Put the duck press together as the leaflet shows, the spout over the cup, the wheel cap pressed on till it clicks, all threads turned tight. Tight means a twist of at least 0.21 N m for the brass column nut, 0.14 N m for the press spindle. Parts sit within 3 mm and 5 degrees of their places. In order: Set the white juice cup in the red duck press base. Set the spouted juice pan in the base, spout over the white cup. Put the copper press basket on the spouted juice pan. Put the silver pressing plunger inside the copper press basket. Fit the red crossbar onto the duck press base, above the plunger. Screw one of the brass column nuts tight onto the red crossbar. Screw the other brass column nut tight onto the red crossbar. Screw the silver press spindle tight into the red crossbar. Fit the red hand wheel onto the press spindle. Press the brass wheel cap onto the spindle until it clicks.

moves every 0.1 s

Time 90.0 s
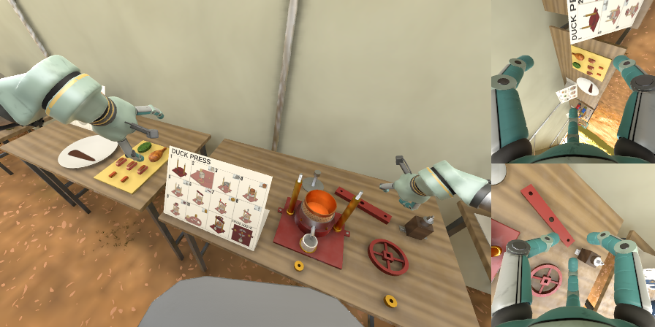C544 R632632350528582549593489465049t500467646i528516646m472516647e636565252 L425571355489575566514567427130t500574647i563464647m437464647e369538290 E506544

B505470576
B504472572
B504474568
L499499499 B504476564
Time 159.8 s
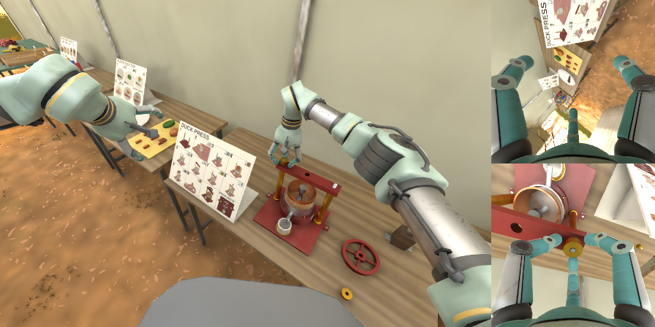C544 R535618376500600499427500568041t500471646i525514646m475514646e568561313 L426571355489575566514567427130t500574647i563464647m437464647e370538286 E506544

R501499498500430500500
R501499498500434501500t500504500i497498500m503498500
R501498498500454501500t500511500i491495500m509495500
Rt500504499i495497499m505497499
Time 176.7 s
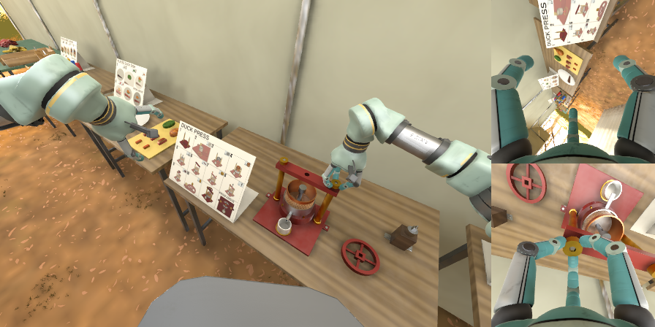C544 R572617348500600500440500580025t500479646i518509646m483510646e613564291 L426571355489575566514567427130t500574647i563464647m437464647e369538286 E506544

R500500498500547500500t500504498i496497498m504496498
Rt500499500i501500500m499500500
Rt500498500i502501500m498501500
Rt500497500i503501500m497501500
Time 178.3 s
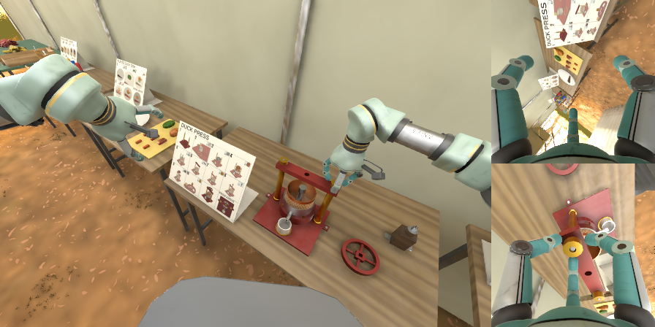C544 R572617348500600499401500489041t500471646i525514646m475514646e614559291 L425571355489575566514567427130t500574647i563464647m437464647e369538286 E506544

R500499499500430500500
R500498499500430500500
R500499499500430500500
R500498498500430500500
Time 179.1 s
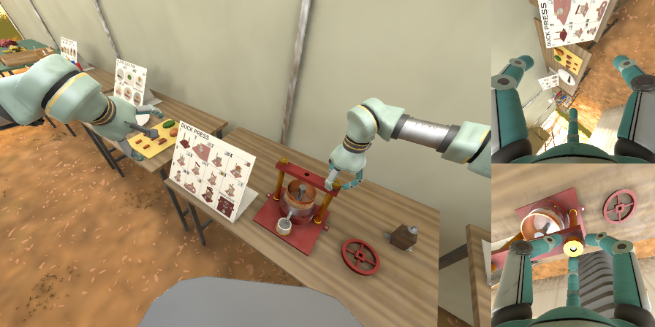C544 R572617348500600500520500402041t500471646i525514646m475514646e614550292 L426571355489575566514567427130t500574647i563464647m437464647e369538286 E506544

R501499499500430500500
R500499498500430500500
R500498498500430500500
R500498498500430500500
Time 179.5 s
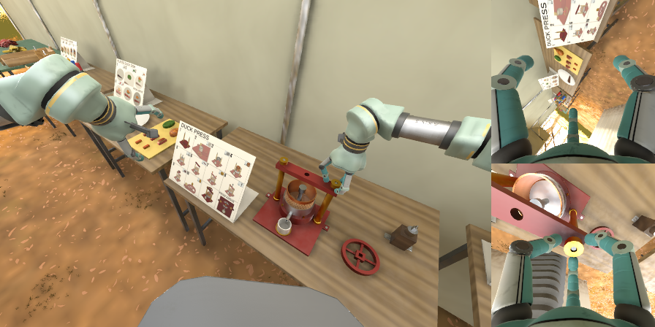C544 R572617348501600500586499448041t500471646i525514646m475514646e614546292 L425571355489575566514567427130t500574647i563464647m437464647e369538286 E506544

R501498499500430501500
R501499499500431501500
R501498499500431501500
R501499499500430500500
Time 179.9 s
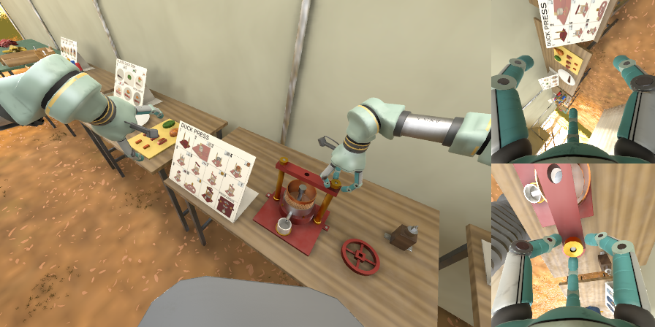C544 R572617348500600500596500527041t500471646i525514646m475514646e613543292 L425571355489575566514567427130t500574647i563464647m437464647e369538286 E506544

R500498499500430500500
R500498499500430500500
R500499498500430500500
R500498498500434500500t500503500i497498500m502498500
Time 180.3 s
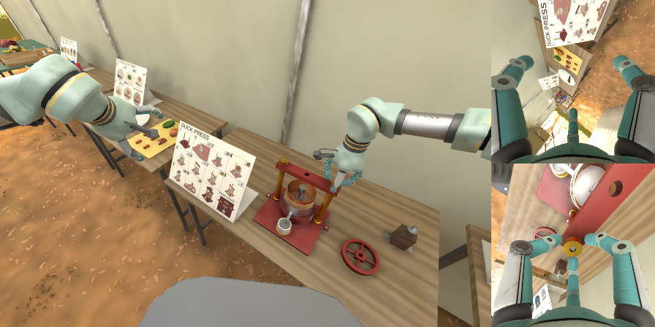C544 R572617348500600500545500589041t500471646i525514646m475514646e612540292 L425571355489575566514567427130t500574647i563464647m437464647e369538286 E506544

R500499498500453500500t500511500i490495500m509495500
Rt500503499i495497499m504498499
Rt500501500i499499500m501500500
R501499499500504500500t500500501i498499500m500500501
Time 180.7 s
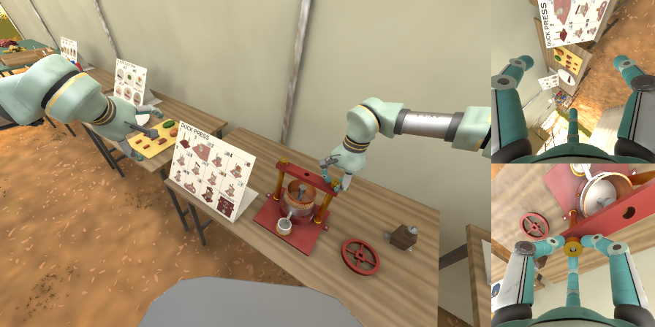C544 R572617348500600500515500599031t500476646i520511646m479512646e612539292 L425571355489575566514567427130t500574647i563464647m437464647e369538286 E506544

R501499499500524500500t500507498i492496497m508496497
R500499499500546500500t500513495i485491493m515491493
R501499499501563500500t500513494i484491492m516491492
R501498498501569500500t500509496i487494494m511492494
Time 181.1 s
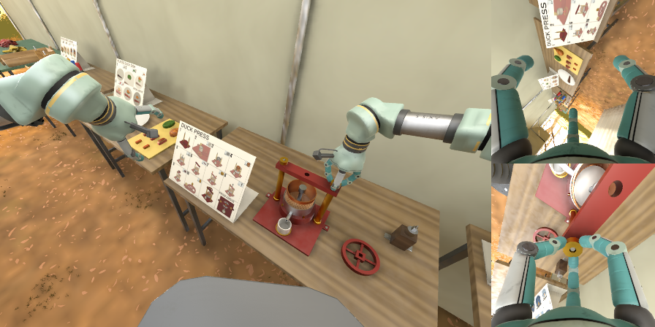C544 R572617348500600500563500578025t500480646i518509646m482511645e612540292 L426571355489575566514567427130t500574647i563464647m437464647e369538286 E506544

R501498498501570500500m511492495
R500498498500570500500i487495495
R500498498500570500500t500510496i485494493m513491494
R500498498500570500500t500511496m514491493
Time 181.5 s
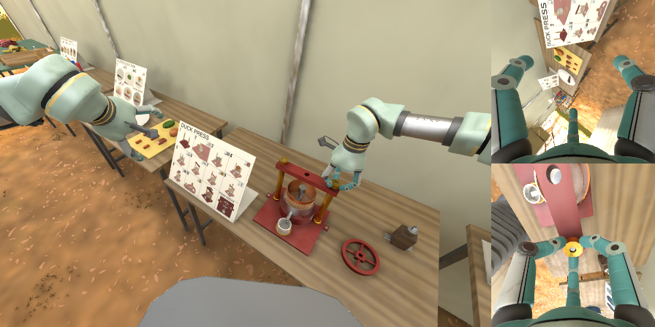C544 R572617348500600500600500506025t500480646i518509646m482511646e613543292 L425571355489575566514567427130t500574647i563464647m437464647e369538286 E506544

R500498498500570500500t500512495i482493491m516489492
R500498498500570500500t500513494i481492490m516489491e501514500
R500498498500570500500
R500498498501570500500
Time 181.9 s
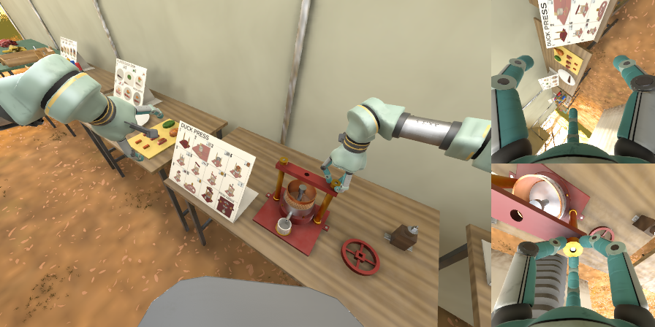C544 R572617348500600500572500431024t500480646i518509646m482511646e614547291 L425571355489575566514567427130t500574647i563464647m437464647e369538286 E506544

R500498498500570500500
R499498498500570500500
R499498498500570500500
R499498498500570500500
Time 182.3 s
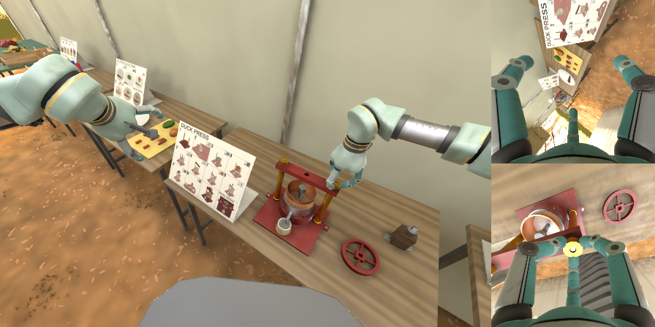C544 R572617348500600500498500400024t500480646i518509646m482511646e614550291 L425571355489575566514567427130t500574647i563464647m437464647e369538286 E506544

R499498498500570500500
R499498498500570500500i481493490
R499498499500570500500
R499498499500570500500
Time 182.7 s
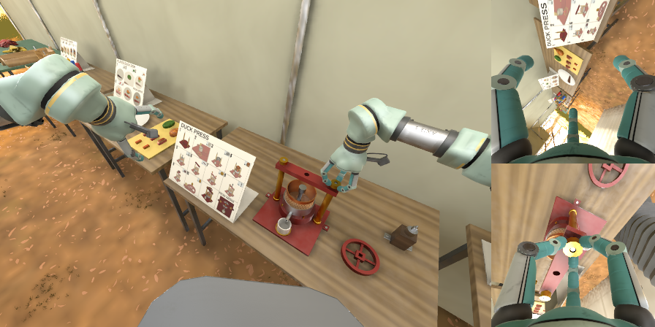C544 R572617348500600500425500434024t500480646i518509646m482511646e614555291 L425571355489575566514567427130t500574647i563464647m437464647e369538286 E506544

R499498499500570500500
R499498499500570499500
R499498500500570499500t500510495i484495492m513490492
R499498500500570500500t500512495i482494491m515489491
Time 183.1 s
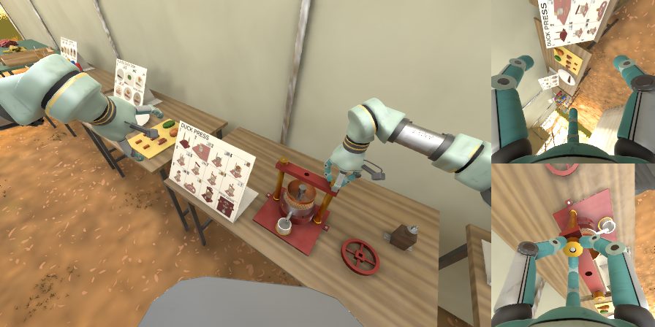C544 R572617348500600499401500511025t500480646i518509646m482511646e614559291 L425571355489575566514567427130t500574647i563464647m437464647e369538286 E506544

R499498500501570500500t500510495i483495492m513490492
R500498500501570500500t500512495i482494491m515489492
R500498500500570500500t500513494i481494490m516489491
R501498500500566500500t500510496i486495493m513492494
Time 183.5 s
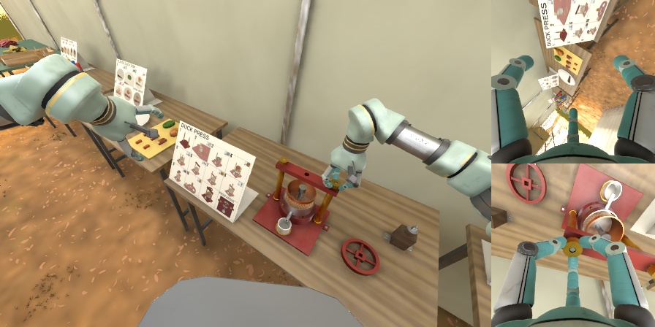C544 R572617348500600500440500580025t500480646i517509646m482510646e613564291 L425571355489575566514567427130t500574647i563464647m437464647e369538286 E506544

R501498499500546500500t500503499i495498498m504497498
R501498499t500499500i501500500m499500500
Rt500498500i502501500m498501500
Rt500497500i502502500m497501500
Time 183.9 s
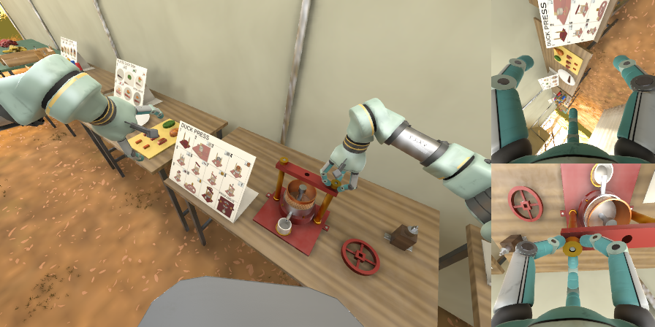C544 R572617348500600500467500594029t500477646i520510646m480511646e613567291 L426571355489575566514567427130t500574647i563464647m437464647e369538286 E506544

Rt500496500i503503500m496502500
Rt500495500i505504500m496502500
Rt500496500m497502500
hold
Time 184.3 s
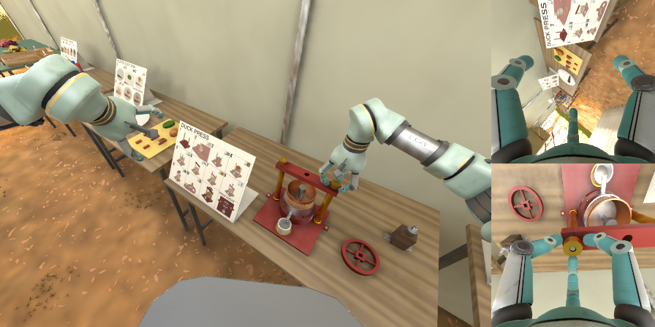C544 R572617348500600500467500594039t500472646i524513646m476513646e613567291 L426571355489575566514567427130t500574647i563464647m437464647e369538286 E506544

hold
R500499499500477500500t500499500
R500499499500454500500
R500499499500436500500
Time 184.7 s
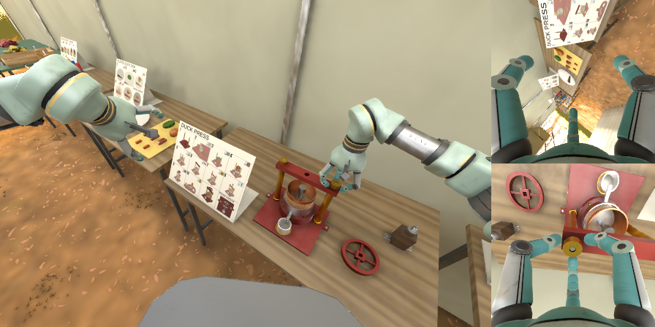C544 R572617348500600500439500579041t500471646i525514646m476514646e613565291 L425571355489575566514567427130t500574647i563464647m437464647e369538286 E506544

R501498498500431500500
R501499498500430500500
R500499498500430500500
R500499499500430500500
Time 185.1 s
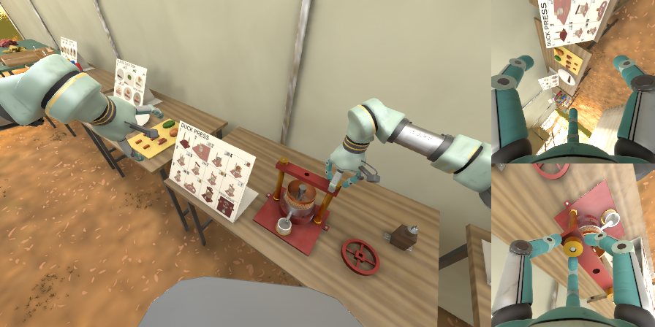C544 R572617348500600500400500509041t500471646i525514646m476514646e614560291 L425571355489575566514567427130t500574647i563464647m437464647e369538286 E506544

R500498499500430500500
R500498499500430500500
R500498499500431501500
R500499499500431500500
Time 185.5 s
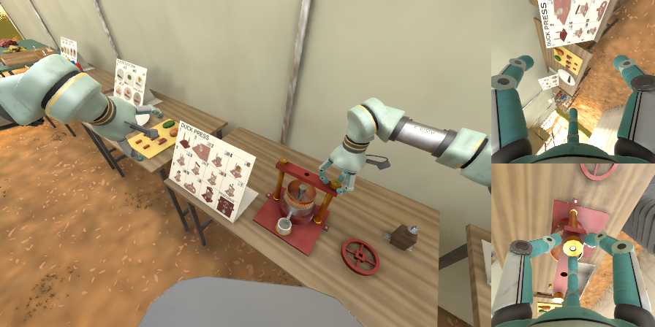C544 R572617348500600500426500433041t500471646i525514646m476514646e614555291 L425571355489575566514567427130t500574647i563464647m437464647e369538286 E506544

R501499498500430500500
R500499498500430500500
R500498498500430500500
R500498499500430500500
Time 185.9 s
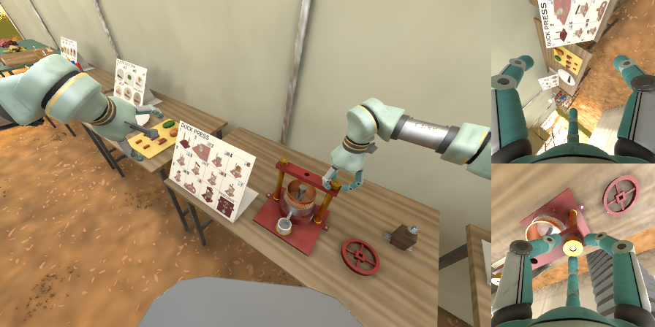C544 R572617348500600500499500400041t500471646i525514646m476514646e614551291 L425571355489575566514567427130t500574647i563464647m437464647e369538286 E506544

R501498499500430500500
R500499499500430500500
R501499499500430500500
R500499499500430500500
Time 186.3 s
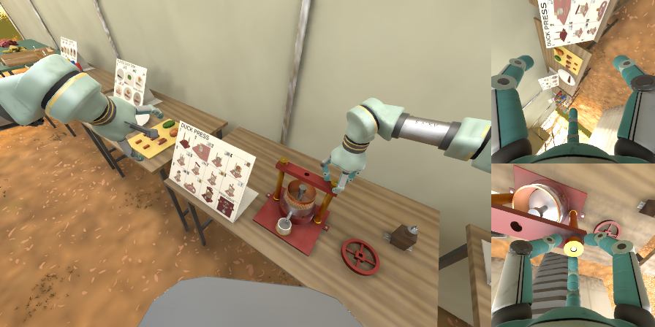C544 R572617348500600500573500432041t500471646i525514646m476514646e614547292 L425571355489575566514567427130t500574647i563464647m437464647e369538286 E506544

R501499498500430500500
R500499498500430500500
R501499498500430500500
R500498499500430500500
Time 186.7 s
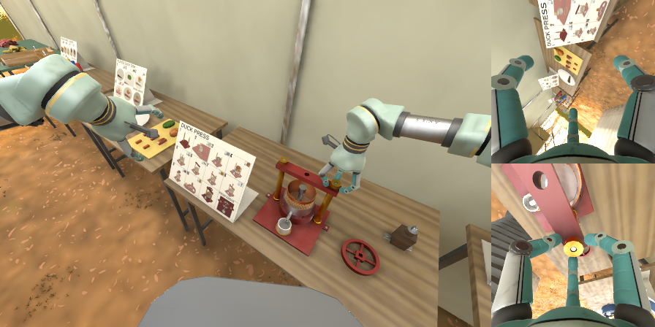C544 R572617348500600500600500508041t500471646i525514646m476514646e613543292 L425571355489575566514567427130t500574647i563464647m437464647e369538286 E506544

R500498499500430500500
R500498499500430500500
R500499499500430500500
R501499498499430500500
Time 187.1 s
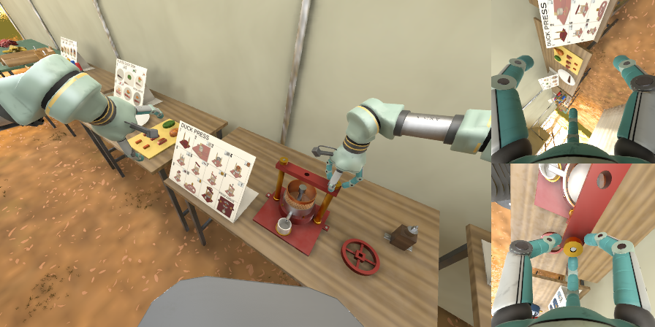C544 R572617348500600500562500579041t500471646i525514646m476514646e613540292 L425571355489575566514567427130t500574647i563464647m437464647e369538286 E506544

R501499499500434500500t500504500i497499500m503499500
R501498499500454500500t500511500i491495500m509495500
R500499499t500503499i496498499m504498499
Rt500502500i499500500m501499500
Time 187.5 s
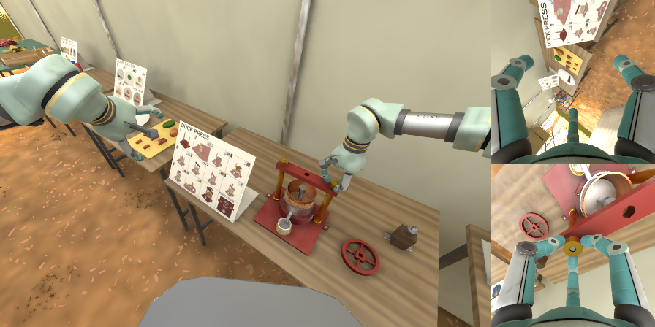C544 R572617348500600500516500599030t500476646i519511646m480511646e612539292 L425571355489575566514567427130t500574647i563464647m437464647e369538286 E506544

R500499499500504500500t500499500i497498501m500500501
R500499498500524500500t500499501i498499501m499501501
R500499498500546500500t500499500i497498500
R501499498500562500500t500504499i496498498m505498498
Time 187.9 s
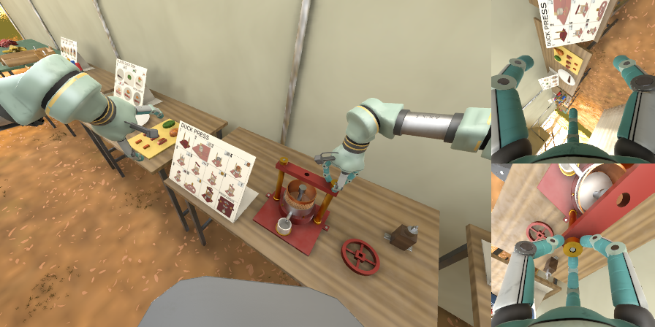C544 R572617348500600500546500589031t500475647i519510647m479512647e612539292 L425571355489575566514567427130t500574647i563464647m437464647e369538286 E506544

R501499498500568500500t500510497i489494495m512493495
R501499498500570500500t500515494i482491491m519489491
R500499498500570500500t500514494i481490490m518487490
R500499498500570500500
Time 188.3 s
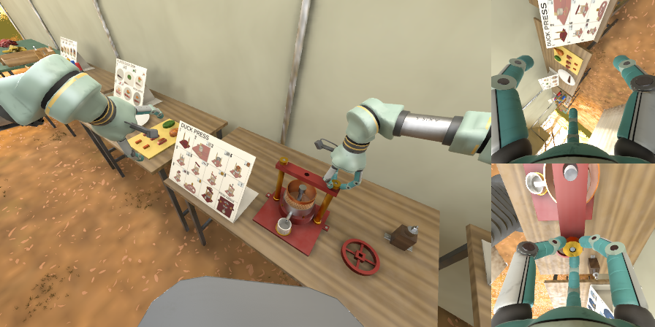C544 R572617348500600500596500527025t500479646i517509646m483512646e613542292 L425571355489575566514567427130t500574647i563464647m437464647e369538286 E506544

R500499498500570500500
R500498498501570500500
R499499498501570500500e501513500
R499499498500570500500
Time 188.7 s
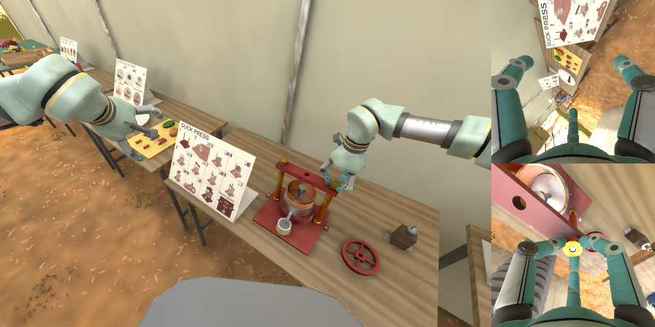C544 R572617348500600500585500447025t500479646i517509646m483512646e613545292 L425571355489575566514567427130t500574647i563464647m437464647e369538286 E506544

R499499498500570500500
R499498498500570500500
R499498499500570500500
R499499499500570500500
